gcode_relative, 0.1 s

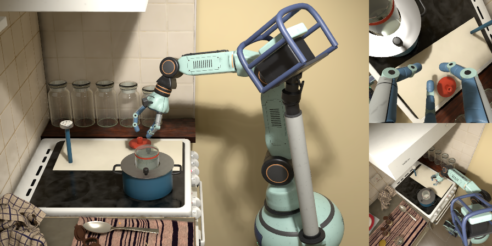R 462 -43 1030, 39 22 -89, 47 -88 -1, 42, tips 0 -29 146, 25 15 146, -25 14 147. Base. Camera 330 1654 1898, -1 -90 -44, -100 0 0

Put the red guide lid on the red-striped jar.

G91 G1 X4.3 Y-21.2 Z-9.4 A-2.3 B-3.3 C-2.2 S42.4
